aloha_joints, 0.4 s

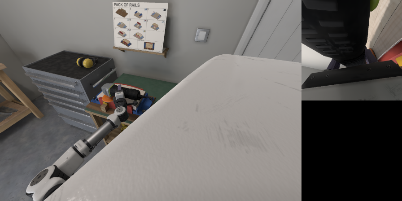R joints -17 64 94 105 21 -49 4, 772 -442 183, 77 -64 -4, -5 -1 -100, 61. Torso joints 668. Base. Head -52 42. Camera 223 -66 666, 46 -58 -67, -79 -62 0
[-0.297, 1.113, 1.637, 1.835, 0.359, -0.849, 0.072, 0.55, 0.668, 0.000, 0.000, 0.000, -0.907, 0.733]

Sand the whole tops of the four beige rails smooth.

[-0.307, 1.142, 1.615, 1.809, 0.271, -0.812, 0.089, 0.46, 0.668, 0.000, 0.000, 0.000, -0.906, 0.733]
